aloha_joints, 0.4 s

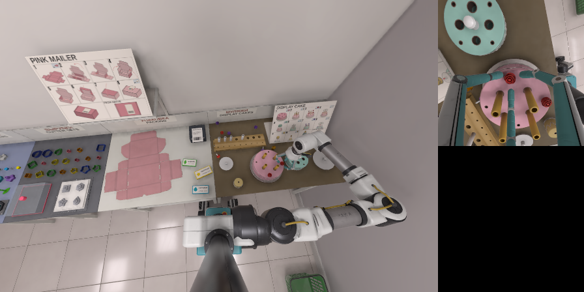R joints 89 89 -102 110 -95 78 67, 373 -433 116, -1 0 -100, -71 71 0, 40, tips 0 -26 199, 23 14 200, -23 13 199. Torso joints 408. Base. Camera 45 -13 1111, 42 -1 -91, -3 -100 -1
[1.558, 1.549, -1.776, 1.916, -1.655, 1.359, 1.164, 0.23, 0.000, -0.026, 0.199, 0.023, 0.014, 0.200, -0.023, 0.013, 0.199, 0.408, 0.000, 0.000, 0.000]

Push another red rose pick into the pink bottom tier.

[1.533, 1.540, -1.789, 1.905, -1.667, 1.320, 1.166, 0.23, 0.000, -0.026, 0.199, 0.023, 0.014, 0.200, -0.023, 0.013, 0.199, 0.408, 0.000, 0.000, 0.000]
